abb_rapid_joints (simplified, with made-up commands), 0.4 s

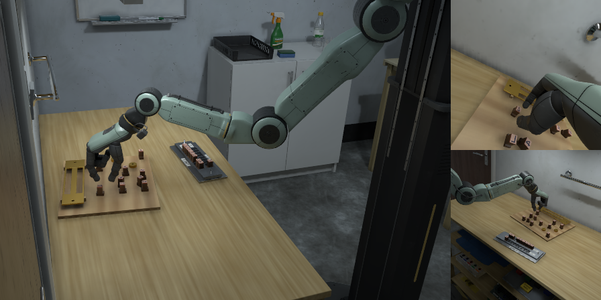R joints 19 33 73 6 -67 -8, 775 -190 69, 5 0 -100, 98 -18 5, 10, tips 20 35 149, 21 77 150, 8 53 89, -13 48 79. Torso joints 623. Base. Camera 795 1110 774, -26 -86 -43, -96 26 4
MoveAbsJ [18.5,32.6,73.3,6.2,-66.6,-8.2], v10, fine, tool0;
g_MoveTo 10.3;
Set_thumb [19.7,35.5,148.9];
Set_index [20.8,76.8,150.3];
Set_middle [8.1,52.9,89.0];
Set_ring [-13.2,48.4,79.5];
Set_torso [623.1];
Set_base [0.0,0.0,0.0];

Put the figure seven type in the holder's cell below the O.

MoveAbsJ [17.3,34.1,69.1,4.3,-63.3,-6.9], v50, fine, tool0;
g_MoveTo 10.5;
Set_thumb [19.8,35.5,148.9];
Set_index [20.7,76.6,150.3];
Set_middle [8.1,52.8,88.5];
Set_ring [-13.2,48.3,79.6];
